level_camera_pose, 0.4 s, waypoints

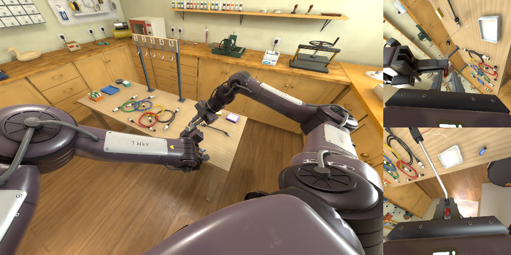R 7 453 450, -64 77 -4, 54 41 -74, 11. L -10 443 418, -2 22 97, -72 67 -17, 22. Camera 670, 0 73 69, 100 0 0
R502613363436577496554541426011 L498611355498522597428567483022

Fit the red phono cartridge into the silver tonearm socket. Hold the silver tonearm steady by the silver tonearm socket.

R502614362437578495556541428000 L496607348498522598428567483034
